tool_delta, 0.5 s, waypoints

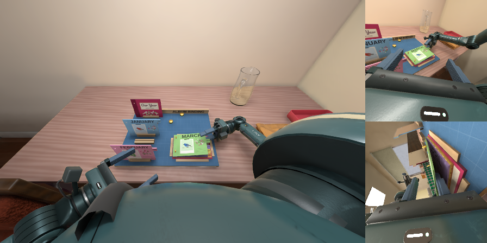R 99 493 359, -93 14 -33, 14 99 0, 43. L -122 349 156, 68 20 70, 72 -1 -70, 110. Base. Head -27 46. Camera 1332, 0 72 69, 100 0 0

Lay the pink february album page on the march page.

R500503452500500499501 B500500500 E501500
